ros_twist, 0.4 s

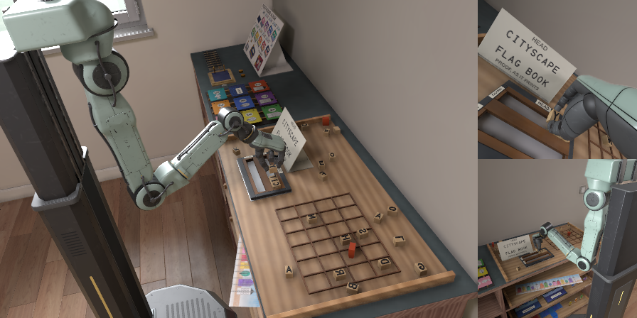R 519 127 910, 1 -1 -100, 100 -1 1, 12, tips 20 34 149, 21 76 150, 8 54 76, -13 51 67. Base. Camera 280 -1024 1802, 9 81 -58, 98 -19 -12

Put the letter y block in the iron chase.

twist: {linear: {x: -0.012, y: 0.006, z: -0.005}, angular: {x: 0.01, y: 0.01, z: 0.03}}
gripper: {position: 0.000}
thumb: {thumb_x: 0.000, thumb_y: 0.000, thumb_z: 0.000}
index: {index_x: 0.000, index_y: 0.000, index_z: 0.000}
middle: {middle_x: 0.000, middle_y: 0.000, middle_z: 0.000}
ring: {ring_x: 0.000, ring_y: 0.000, ring_z: 0.000}
cmd_vel: {linear: {x: 0.000, y: 0.000}, angular: {z: 0.000}}
